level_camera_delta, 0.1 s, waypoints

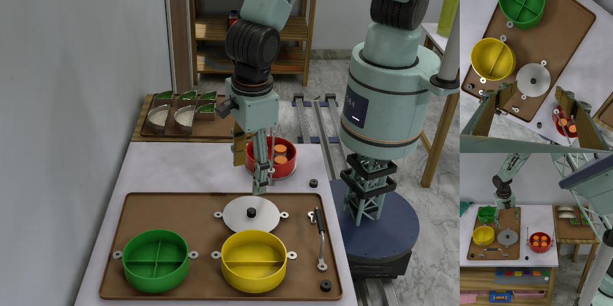R 47 716 901, 0 100 2, -37 -2 93, 109. Base. Camera 867, 0 59 81, 100 0 0

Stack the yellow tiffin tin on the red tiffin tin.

R503502467498508500518 B500500500
